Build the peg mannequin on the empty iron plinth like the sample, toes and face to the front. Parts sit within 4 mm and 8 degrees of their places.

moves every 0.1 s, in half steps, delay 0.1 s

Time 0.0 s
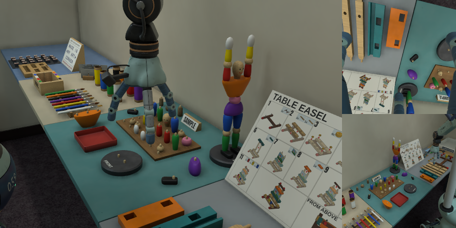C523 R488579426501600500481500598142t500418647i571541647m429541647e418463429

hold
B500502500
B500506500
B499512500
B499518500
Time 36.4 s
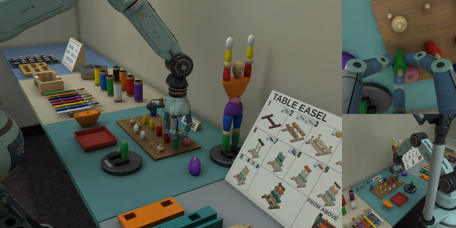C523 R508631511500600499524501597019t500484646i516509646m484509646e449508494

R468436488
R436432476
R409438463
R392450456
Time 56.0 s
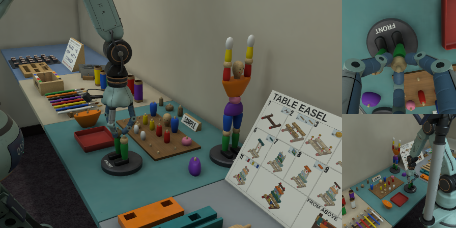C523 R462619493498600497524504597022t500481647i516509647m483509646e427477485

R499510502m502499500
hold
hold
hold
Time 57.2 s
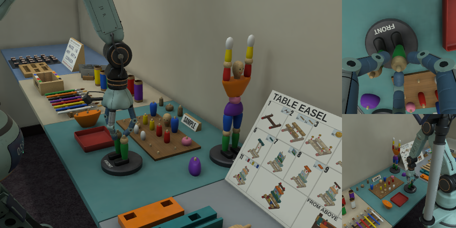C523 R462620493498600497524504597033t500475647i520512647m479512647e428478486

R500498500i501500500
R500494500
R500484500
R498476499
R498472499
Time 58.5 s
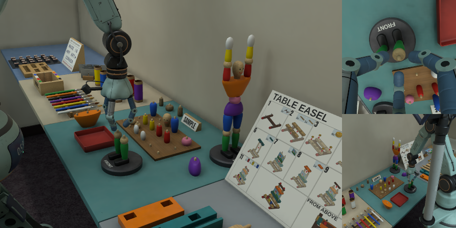C523 R462611494498600498524503597037t500473647i523513647m477513647e422473484

R524458591503500497500
R531472616
R532488625
R533500628
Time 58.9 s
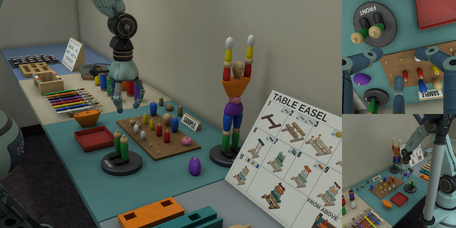C523 R467602511500600499524501597056t500464647i531518647m469518647e418471490

R533506630
R535512630
R533516628503500499500
R533520628
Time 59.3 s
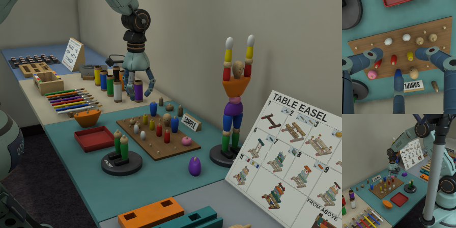C523 R474603540499600499524501597056t500464647i531518647m469518647e423480504

R534526626
R535536624
R533544617
R527554594
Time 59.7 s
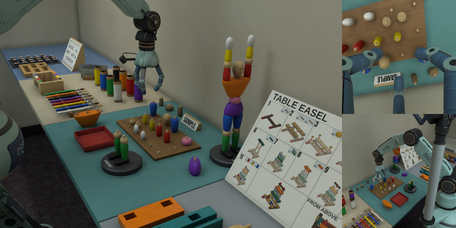C523 R481608567499600499524501597056t500464647i531518647m469518647e429496519

R520560565
R513550533
R505536512
R502518501
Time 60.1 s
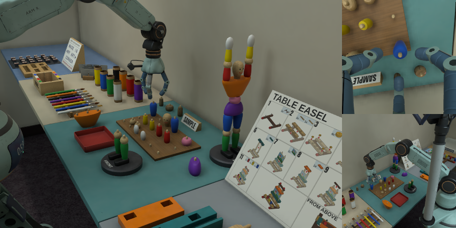C523 R486620583499600499524501597056t500464647i531518647m469518647e433514529

hold
hold
R500500500
R500504500t500505500i495497500m505497500
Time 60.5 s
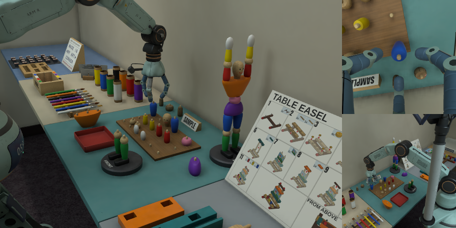C523 R486622583500600500524500597056t500464647i531518647m469518647e433515530

R500514500
R502526501t500505500
R502536501t500505500i495497500m505497500
R501540498t500505500i495497500m505497500
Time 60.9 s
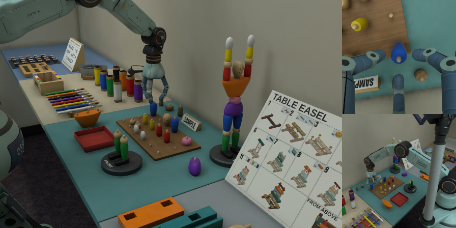C523 R486625583500600500524500597046t500469647i527516647m473516647e434517530

R500532500t500505500i495497500m505497500
R500522500t500505500i495497500m505497500
R500510500t500505500i495497500m505497500
R500504500t500505500i495497500m505497500
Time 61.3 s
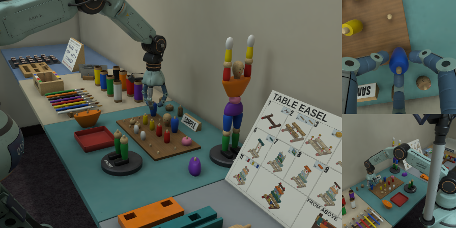C523 R486632583500600500524500597034t500475647i522512647m478512647e435522531

Rt500505500i495497500m505497500
Rt500501499i498499499m502499499
Rt500504498i494497497m506497497
Rt500507497i490495495m510494495
Rt500509496i488493494m512493494
hold
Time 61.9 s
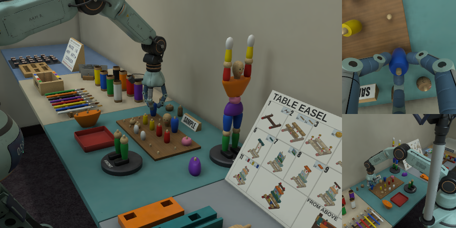C523 R486632583500600500524500597026t500479646i518510647m482510647e435522531

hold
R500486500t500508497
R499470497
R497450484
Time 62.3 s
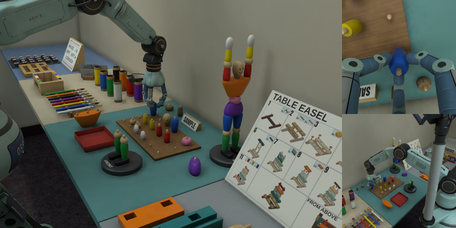C523 R486631583500600500524500597025t500479646i518510646m482510646e435522531

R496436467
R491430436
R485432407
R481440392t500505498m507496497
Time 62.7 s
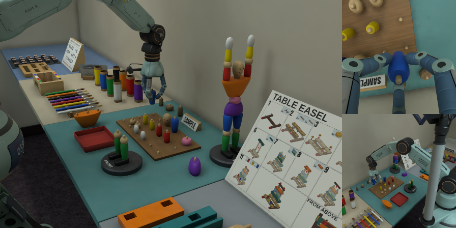C523 R485619575500600500524500597015t500483645i513507644m487507644e433508525

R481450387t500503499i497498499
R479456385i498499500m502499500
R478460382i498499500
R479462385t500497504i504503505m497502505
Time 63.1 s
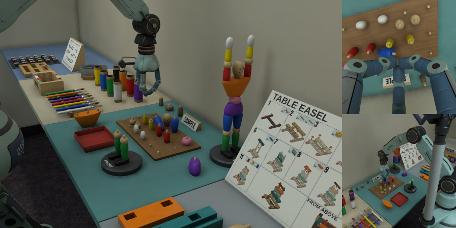C523 R481607551501600501524499597002t500489643i507503642m493504642e428488510

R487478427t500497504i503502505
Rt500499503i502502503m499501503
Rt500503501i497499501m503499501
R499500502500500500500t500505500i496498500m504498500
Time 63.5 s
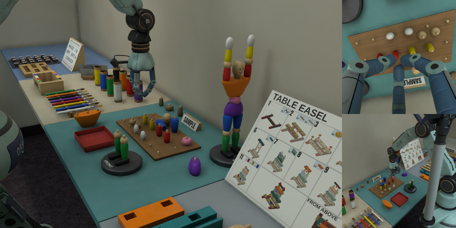C523 R477602535500600501524499597008t500486646i510506647m490505646e424480501

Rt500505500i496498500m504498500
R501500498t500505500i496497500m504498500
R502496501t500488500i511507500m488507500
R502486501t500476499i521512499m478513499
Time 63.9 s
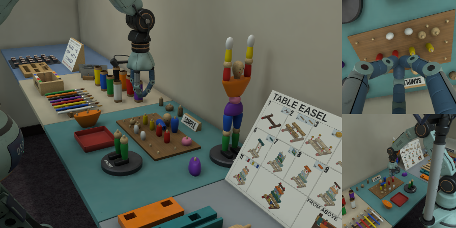C523 R477602535500600501524499597001t500491647i507504647m493504647e424480501

R500484500497500501500t500477499m479512499
R498492499t500486500i514508500
hold
hold
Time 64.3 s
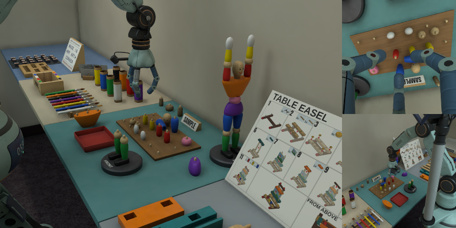C523 R477600535500600500524501597046t500468646i526515646m474515646e423479501

hold
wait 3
R499500502
hold
hold
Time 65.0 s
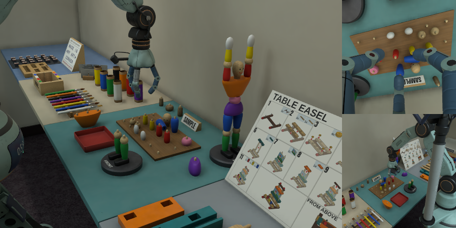C523 R477600535500600499524501597050t500467647i528516647m471516646e423479501

hold
R508484500t500497500i503502500m498501500
R518470503
R543472511500496500500m498501500
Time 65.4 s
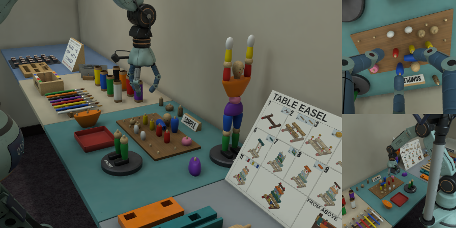C523 R479598536500600499524501597052t500465647i529517647m471517646e423479500

R567488519500492500500
R585522524500486500500
R590554528502482501500
R582578528502480501500
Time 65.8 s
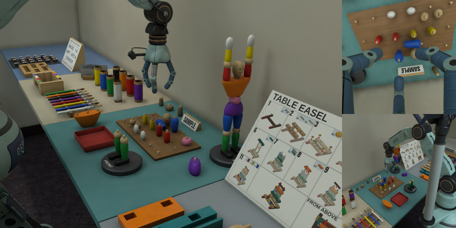C523 R494598540499600499516501599056t500464647i531518647m469518646e429485503

R570588524501480498500
R549586517501486498500
R530576511501492498500
R515554507
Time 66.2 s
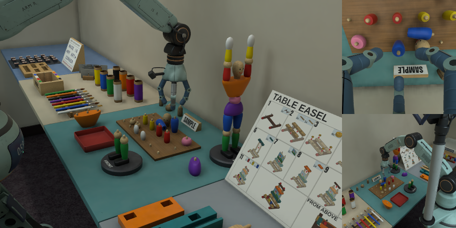C523 R507616544499600500504500600056t500464647i531518647m469518646e442505509

R506534502
hold
R500504500
hold
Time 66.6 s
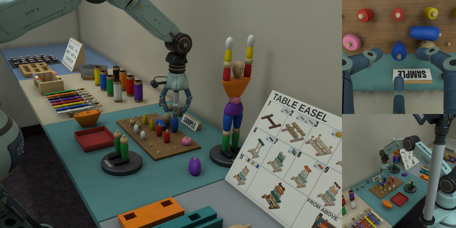C523 R508622545499600500504500600056t500464647i531518647m469518646e445512510

hold
R498514499t500506500i495497500m504498500
R498528499
R500538500t500506500m504498500
